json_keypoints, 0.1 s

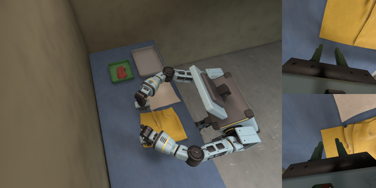R 632 -150 904, -6 1 -100, -100 -2 6, 40. L 637 124 901, -7 0 -100, -100 -4 7, 40. Base. Camera 714 537 2179, -6 -55 -83, -99 16 -4
{"right": {"points": [639.6, -150.8, 1023.5, 662.6, -149.3, 901.9, 602.2, -150.4, 905.6]}, "left": {"points": [645.2, 124.1, 1020.7, 607.3, 122.8, 903.0, 667.0, 125.4, 899.0]}, "base": [0.0, 0.0, 0.000]}

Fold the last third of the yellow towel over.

{"right": {"points": [650.7, -156.5, 1001.8, 673.7, -156.2, 880.2, 613.4, -154.2, 883.9]}, "left": {"points": [662.6, 114.2, 999.9, 624.7, 117.1, 882.2, 684.3, 113.1, 878.2]}, "base": [-0.2, 0.1, 0.000]}
